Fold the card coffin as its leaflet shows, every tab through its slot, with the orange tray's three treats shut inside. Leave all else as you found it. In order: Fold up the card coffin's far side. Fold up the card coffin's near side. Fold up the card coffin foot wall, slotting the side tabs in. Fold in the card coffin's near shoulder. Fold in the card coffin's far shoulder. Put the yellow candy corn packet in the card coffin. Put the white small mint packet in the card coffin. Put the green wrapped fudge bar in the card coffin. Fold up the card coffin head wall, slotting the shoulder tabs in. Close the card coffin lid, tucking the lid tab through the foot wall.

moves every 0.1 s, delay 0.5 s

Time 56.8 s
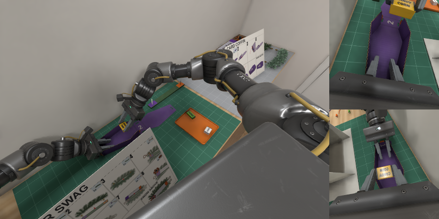C552 R448648341447574459439500580045e546577360 L433671331557569544561500421030e371599247 E469551

hold
R498506499
R494513496
R490522493
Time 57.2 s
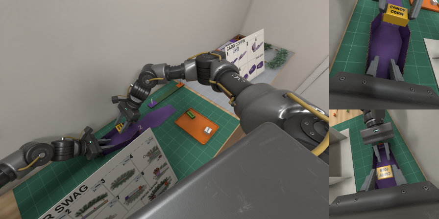C552 R445649341447574459439500579045e540578359 L432671331557569544561500421030e371599247 E469551

R487528491
R487530491
R487529491
R489525493501501500500
R491520494
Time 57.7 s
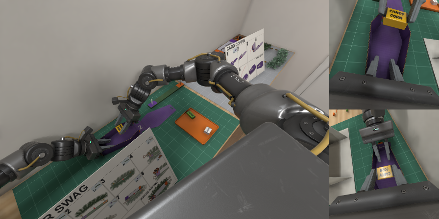C552 R444652340447574459439500579045e539579358 L432671331557569544561500421030e371599247 E469551

R494513497
R497509498500500500510
R498504500500500500508
hold
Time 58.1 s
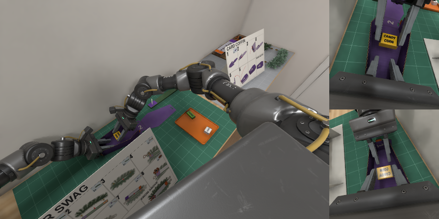C552 R439663336447574459439501579045e532586355 L433671331557569544561500421030e371599247 E469551

R499501501
hold
hold
hold
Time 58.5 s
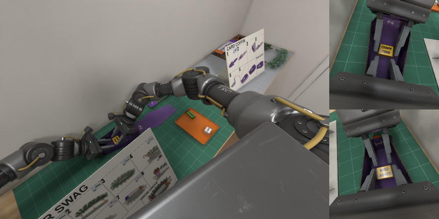C552 R437669334447575460439500580045e529590353 L433671331557569544561500421030e371599247 E469551

R501497502
R502493504
R506485507
R511477509499499500500
R519470511499500501500
R525465511499501501500
